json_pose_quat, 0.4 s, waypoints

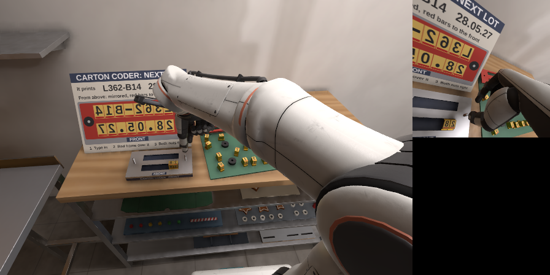R 535 172 97, -9 4 -100, 93 -36 -9, 17, tips 29 32 177, 30 80 178, 9 62 105, -14 57 94, -31 56 87. Base. Camera 23 152 593, 73 -5 -68, -7 -100 0
{"arm": {"position": [0.535, 0.172, 0.097], "rotation": [0.041, -0.825, -0.563, 0.024], "gripper": 0.017, "thumb": [0.029, 0.032, 0.177], "index": [0.030, 0.080, 0.178], "middle": [0.009, 0.062, 0.105], "ring": [-0.014, 0.057, 0.094], "little": [-0.031, 0.056, 0.087]}, "base": [0.000, 0.000, 0.000]}

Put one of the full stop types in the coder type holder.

{"arm": {"position": [0.567, 0.113, 0.085], "rotation": [0.023, -0.931, -0.365, 0.015], "gripper": 0.018, "thumb": [0.029, 0.033, 0.177], "index": [0.030, 0.081, 0.178], "middle": [0.009, 0.061, 0.106], "little": [-0.031, 0.055, 0.087]}}
